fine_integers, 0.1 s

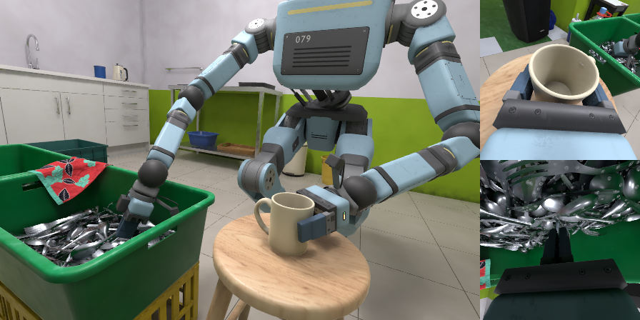R 698 -344 362, 38 -22 -90, 50 86 0, 3. L 651 79 506, 76 -62 -21, -63 -78 0, 77. Camera 1061 171 710, -87 -44 -23, -46 88 6
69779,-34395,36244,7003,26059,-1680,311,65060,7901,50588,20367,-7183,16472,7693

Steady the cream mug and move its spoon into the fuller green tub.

69731,-34383,36267,7006,26057,-1682,31,65089,7906,50594,20372,-7188,16468,6693
